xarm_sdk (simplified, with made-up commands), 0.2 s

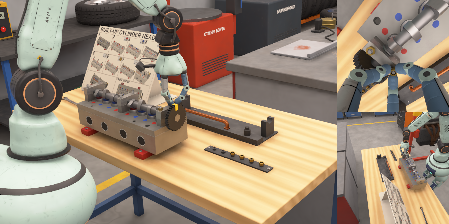R 301 -209 164, 0 -1 -100, 100 5 0, 9, tips 0 -12 146, 12 6 146, -10 7 146. Base. Camera -793 -885 655, 78 50 -38, 51 -86 -6
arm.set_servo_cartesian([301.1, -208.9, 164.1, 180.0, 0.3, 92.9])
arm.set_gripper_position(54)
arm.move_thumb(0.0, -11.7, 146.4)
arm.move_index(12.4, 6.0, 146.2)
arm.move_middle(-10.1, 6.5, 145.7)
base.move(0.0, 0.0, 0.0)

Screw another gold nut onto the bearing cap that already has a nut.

arm.set_servo_cartesian([301.3, -209.8, 164.1, 179.5, -0.1, 64.6])
arm.set_gripper_position(0)
arm.move_thumb(0.0, -7.8, 144.7)
arm.move_index(5.1, 3.9, 143.0)
arm.move_middle(-5.7, 2.3, 143.0)
base.move(0.1, 0.0, 0.0)
